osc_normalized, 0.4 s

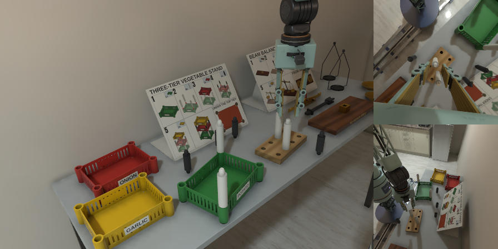R 560 -257 192, 0 1 -100, 78 62 1, 42. Base. Camera 21 591 683, 71 -51 -48, -62 -78 -9

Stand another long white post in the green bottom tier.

[-0.006, -0.001, -0.036, 0.000, 0.000, 0.000, 0.53, 0.000, 0.000, 0.000]
